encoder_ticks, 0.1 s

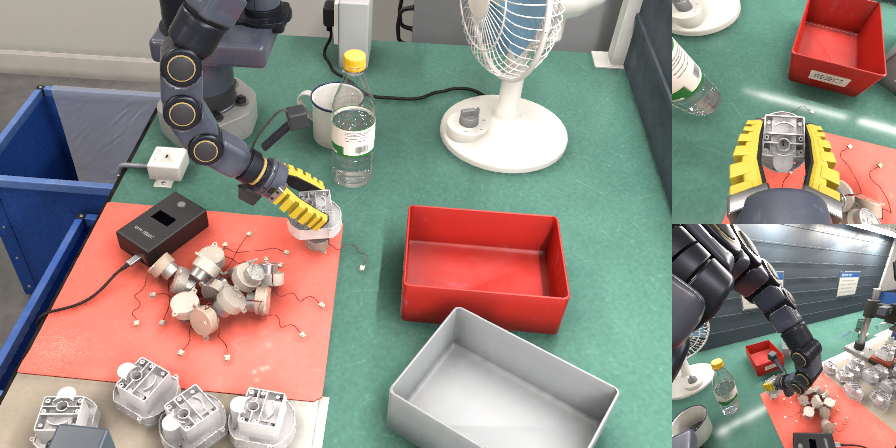R joints 0 16 -30 32 -58 -29 -169, 277 224 78, -15 75 -64, 98 19 -1, 41. Camera 1007 341 724, -73 -9 -68, -12 99 0
2051,2234,1709,2410,1388,1723,130,41

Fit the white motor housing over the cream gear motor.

2056,2237,1707,2409,1394,1724,122,28
